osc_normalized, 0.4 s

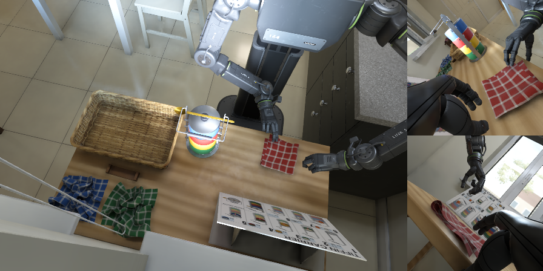R 284 50 10, 63 23 -74, 70 25 67, 75, tips 12 -5 105, 20 83 106, 6 83 105, -8 34 55, -18 33 49. L 424 191 113, 1 -9 -100, -9 99 -9, 24, tips 12 -21 105, 20 -58 106, 5 -58 105, -8 -34 55, -18 -33 50. Base. Camera 842 -171 1069, -42 -5 -91, -22 97 4

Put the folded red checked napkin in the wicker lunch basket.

[0.004, 0.003, -0.084, 0.000, 0.000, 0.000, -0.85, 0.000, 0.000, 0.000, 0.000, 0.000, 0.000, 0.000, 0.000, 0.000, 0.000, 0.000, 0.000, 0.000, 0.000, 0.000, 0.000, 0.000, 0.000, 0.000, 0.000, 0.000, 0.41, 0.000, 0.000, 0.000, 0.000, 0.000, 0.000, 0.000, 0.000, 0.000, 0.000, 0.000, 0.000, 0.000, 0.000, 0.000, 0.000, 0.000, 0.000]
